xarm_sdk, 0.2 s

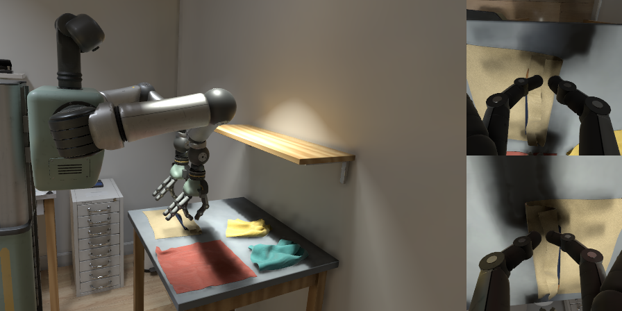R 449 4 60, -3 0 -100, -100 -1 3, 5, tips 0 -13 144, 23 103 129, 0 10 146, -23 101 131. L 453 211 60, -3 0 -100, 100 1 -3, 5, tips 0 14 144, 23 -102 130, 0 -9 146, -23 -100 131. Base. Camera 72 -1086 560, 42 88 -22, 91 -42 7
right.set_servo_cartesian([449.4, 4.5, 60.2, 178.1, 0.1, -89.6])
right.set_gripper_position(32)
right.move_thumb(0.0, -12.8, 144.4)
right.move_index(23.0, 102.7, 129.0)
right.move_middle(0.0, 9.6, 145.7)
right.move_ring(-23.0, 100.9, 130.8)
left.set_servo_cartesian([453.5, 211.3, 60.2, -178.5, -0.2, 90.6])
left.set_gripper_position(36)
left.move_thumb(0.0, 14.0, 144.3)
left.move_index(23.0, -102.1, 129.6)
left.move_middle(0.0, -9.1, 145.9)
left.move_ring(-23.0, -100.1, 131.5)
base.move(0.0, 0.0, 0.0)

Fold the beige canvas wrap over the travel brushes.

right.set_servo_cartesian([450.9, 2.4, 58.5, 178.1, 0.0, -89.6])
right.set_gripper_position(46)
right.move_thumb(0.0, -13.3, 144.8)
right.move_index(23.0, 102.5, 129.2)
right.move_middle(0.0, 11.5, 146.0)
right.move_ring(-23.0, 102.7, 129.1)
left.set_servo_cartesian([454.3, 213.2, 58.2, -178.5, -0.2, 90.7])
left.set_gripper_position(50)
left.move_thumb(0.0, 13.1, 145.1)
left.move_index(23.0, -102.8, 128.9)
left.move_middle(0.0, -11.9, 146.9)
left.move_ring(-23.0, -102.9, 128.8)
base.move(0.0, -0.1, 0.0)
